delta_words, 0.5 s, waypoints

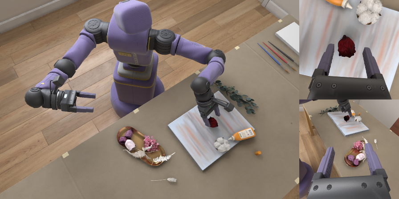R -185 688 316, 98 18 0, 6 -34 -94, 57. L 276 825 313, 43 80 -41, -72 3 -69, 54. Camera 906, 2 90 43, 100 -2 0

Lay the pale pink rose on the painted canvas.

R near 1 L left 151 up 20 near 28 tipnear 3 cw 11 tipleft 5 close 3
